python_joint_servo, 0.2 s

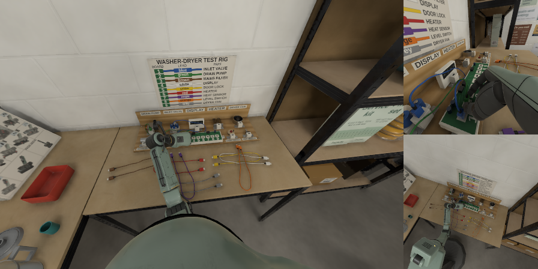R joints -7 22 100 -47 -95 103, 708 -86 871, 61 -11 -79, -16 -99 1, 6, tips 21 40 148, 24 76 150, 9 54 76, -13 52 68. Torso joints 535. Base. Head -17 46. Camera 107 -24 1516, 67 -20 -72, -29 -96 0
arm.servo_j([-0.127, 0.389, 1.747, -0.816, -1.653, 1.805])
arm.gripper.move(0.006)
arm.move_thumb(0.021, 0.040, 0.148)
arm.move_index(0.024, 0.076, 0.150)
arm.move_middle(0.009, 0.054, 0.076)
arm.move_ring(-0.013, 0.052, 0.068)
torso.move(0.535)
base.move(0.000, 0.000, 0.000)
head.move(-0.296, 0.800)

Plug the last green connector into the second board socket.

arm.servo_j([-0.130, 0.390, 1.750, -0.819, -1.657, 1.803])
arm.gripper.move(0.008)
arm.move_thumb(0.018, 0.037, 0.148)
arm.move_index(0.024, 0.076, 0.151)
arm.move_middle(0.009, 0.054, 0.075)
